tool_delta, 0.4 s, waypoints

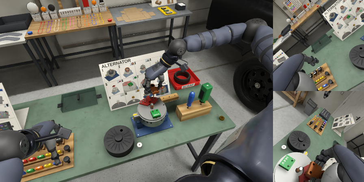R 60 545 544, -1 100 0, -96 0 -28, 28, tips 15 23 124, 24 66 125, 7 66 126, -10 42 56, -22 42 51. L -282 482 237, 0 100 0, 28 0 -96, 96, tips 15 12 123, 24 -106 124, 6 -106 125, -10 -40 66, -22 -39 59. Base. Camera 804, -3 71 70, 100 4 0

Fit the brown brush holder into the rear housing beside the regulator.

R547516534499501499485t502522494i498489497m499488496r500499500l501499501 L500500500t500499500i500500500m500499500r500500499l501501499 B500500500
